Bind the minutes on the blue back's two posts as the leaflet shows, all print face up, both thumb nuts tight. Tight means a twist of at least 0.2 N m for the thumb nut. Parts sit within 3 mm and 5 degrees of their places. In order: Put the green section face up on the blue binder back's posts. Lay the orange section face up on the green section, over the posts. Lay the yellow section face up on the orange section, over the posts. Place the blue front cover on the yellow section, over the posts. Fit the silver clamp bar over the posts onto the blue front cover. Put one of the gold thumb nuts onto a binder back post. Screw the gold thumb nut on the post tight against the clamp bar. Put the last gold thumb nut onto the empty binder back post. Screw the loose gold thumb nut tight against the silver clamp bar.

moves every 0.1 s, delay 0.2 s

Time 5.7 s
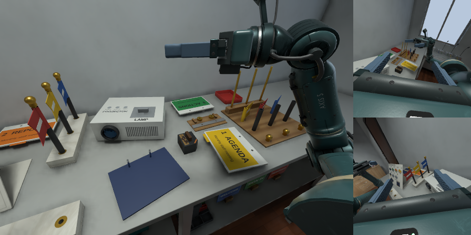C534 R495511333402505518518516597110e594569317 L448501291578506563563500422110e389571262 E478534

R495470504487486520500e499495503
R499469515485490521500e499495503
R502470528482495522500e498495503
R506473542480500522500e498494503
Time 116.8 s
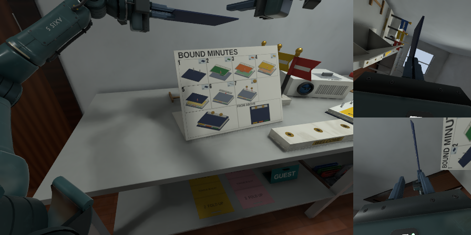C534 R530489370442510581496599485040e596513265 L498494390590511542504401516003e402528323 E529534

R497501504 L503493489
R499501503 L502497494
hold
R500500500
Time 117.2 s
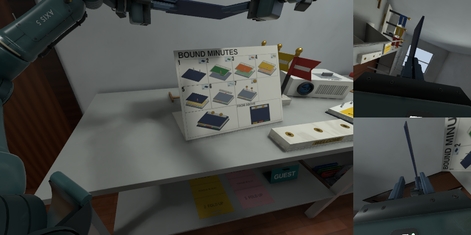C534 R528490372442510581496599485040e594513267 L499491384590510542504401515003e401526321 E529534

hold
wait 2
R494506507
R488511515
R486510519
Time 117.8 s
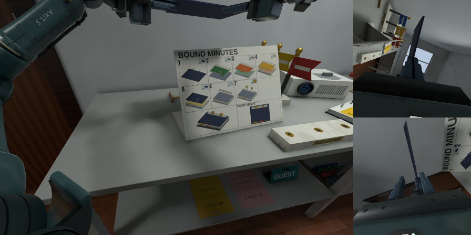C534 R528490373442510581496599485040e594513267 L500490384590510542504401515003e401526321 E529534

R487505518
R490503514
R493502510
hold
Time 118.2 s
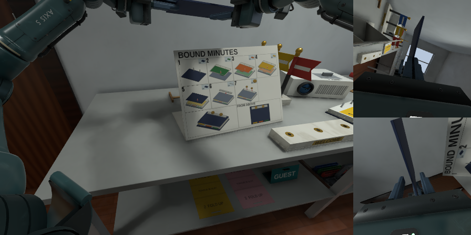C534 R522494380442510581496599485040e587515273 L500490384590510542504401515003e401526321 E529534

R499500501
hold
hold
R500500500500500500460
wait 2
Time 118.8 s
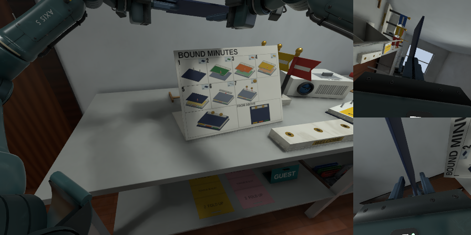C534 R521494382442510581496599485040e583516275 L500490384590510542504401515003e401526321 E529534

hold
hold
hold
hold
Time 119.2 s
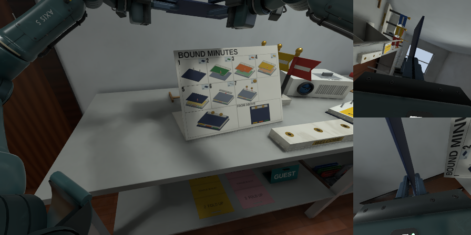C534 R521494382442510581496599485008e583516275 L500491384590510542504401515003e401526321 E529534

hold
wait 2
L500499500500500500540
L500499500500500500540
L500499500500500499540
